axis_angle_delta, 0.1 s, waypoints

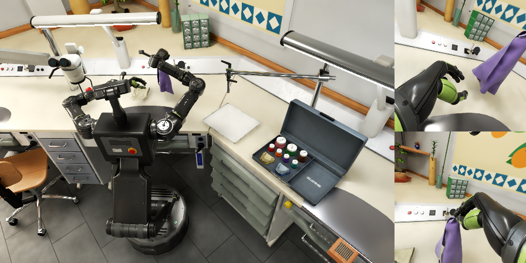R 606 -101 334, 57 26 -78, 79 -43 44, 0, tips 14 45 122, 23 50 125, 5 50 124, -10 43 56, -22 42 51. L 556 36 154, 15 -82 -56, -98 -18 0, 29, tips 15 -25 124, 23 -69 125, 6 -69 125, -10 -40 66, -22 -39 59. Base. Camera -938 -536 1235, 69 10 -71, 8 -99 -6

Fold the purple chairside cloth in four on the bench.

right position: 0.5 -0.8 0.0; rotation: 0.40 0.28 -0.87 7.3; thumb: 0.5 2.7 -1.6; index: -0.5 -1.6 -0.8; middle: 0.0 -1.4 -0.9; ring: 0.0 0.0 0.1; little: 0.0 0.0 0.0
left position: -0.3 -1.0 0.2; rotation: 0.07 0.04 1.00 6.2; gripper: 2.5; thumb: 0.0 -0.2 -0.1; index: 0.0 0.2 0.0; middle: 0.0 0.1 0.0; ring: 0.0 -0.1 0.0; little: 0.1 0.0 -0.1
base: 0.0 0.0 0.0
